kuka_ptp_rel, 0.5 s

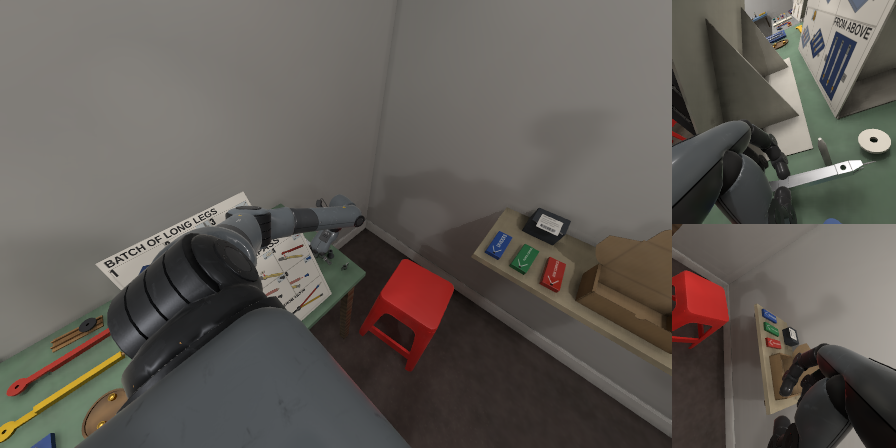R joints -33 56 40 126 81 -62 -48, 431 -505 343, 34 -27 -90, 73 68 7, 11, tips 18 27 108, 26 65 109, 6 44 74, -13 40 66. L joints 25 52 -44 69 69 -102 -148, 418 475 41, 0 22 -98, 96 26 6, 0, tips 16 -33 107, 25 -55 109, 6 -45 64, -14 -43 56. Torso joints 783. Base. Head 45 47. Camera 107 57 758, 48 48 -73, 71 -71 0

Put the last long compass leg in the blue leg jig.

R: PTP_REL {A1 0.08, A2 0.01, A3 -0.30, A4 -0.17, A5 -0.12, A6 0.17, A7 -0.08}
R: GRIP(11.3)
L: PTP_REL {A1 -0.03, A2 9.48, A3 3.48, A4 15.85, A5 7.94, A6 -0.99, A7 8.48}
L: GRIP(0.0)
SET_torso({t1 1.3})
